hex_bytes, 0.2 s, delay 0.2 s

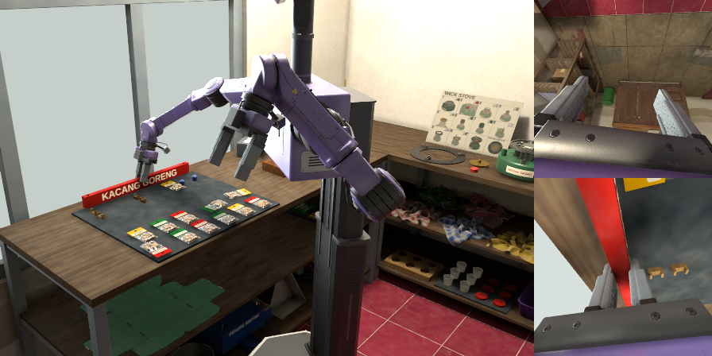R -505 798 1968, -22 94 -25, 75 0 -66, 21. L -74 375 997, -41 87 -29, 58 0 -81, 94. Base. Camera 1621, 1 37 93, 100 -1 0

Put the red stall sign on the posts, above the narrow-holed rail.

75789B5E97E98007CDFF4800800800800800800000800800800
